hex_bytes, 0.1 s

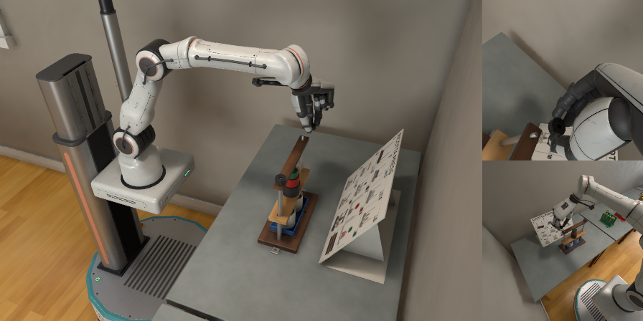R 189 741 1099, 18 98 -9, 43 0 90, 22, tips 22 46 175, 33 91 178, 9 88 176, -14 61 80, -31 59 72. Base. Camera 1055, -3 62 78, 100 4 0

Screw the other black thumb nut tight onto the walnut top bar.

8427BE80E7EE7F37E6F2D800800800800800800800800800800800800800800800800800800
